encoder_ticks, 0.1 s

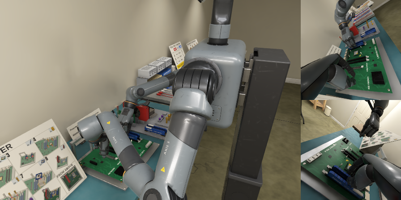R joints 31 50 -56 107 76 -51 -40, 468 -77 55, 1 0 -100, 5 100 0, 3, tips 16 41 122, 25 60 125, 6 60 124, -14 42 56. L joints -4 42 -18 127 56 -71 -27, 434 172 117, -1 0 -100, -46 89 1, 0, tips 16 -36 124, 24 -57 125, 6 -44 75, -13 -40 67. Torso joints 780. Base. Camera -32 741 702, 37 -83 -43, -91 -41 0
2400,2619,1407,3270,2912,1462,1589,3,16,41,122,25,60,125,6,60,124,-14,42,56,2006,2524,1840,3493,2682,1244,1736,0,16,-36,124,24,-57,125,6,-44,75,-13,-40,67,780,0,0,2048

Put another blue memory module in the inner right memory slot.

2403,2639,1422,3299,2920,1451,1603,7,16,36,123,24,60,125,6,60,124,-13,42,56,2004,2524,1839,3495,2679,1245,1737,0,16,-36,124,24,-57,126,6,-44,76,-13,-40,67,781,0,0,2048
